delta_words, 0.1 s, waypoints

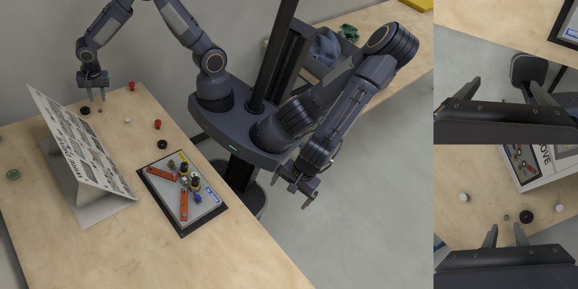R -360 864 899, 1 100 0, -97 1 -22, 34. L 353 796 480, 0 100 0, -76 0 65, 110. Base. Camera 1791, 11 77 63, 99 -15 0

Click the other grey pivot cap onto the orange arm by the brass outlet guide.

R left 2 down 15 away 1 tipaway 0 L right 1 near 1 B500500499
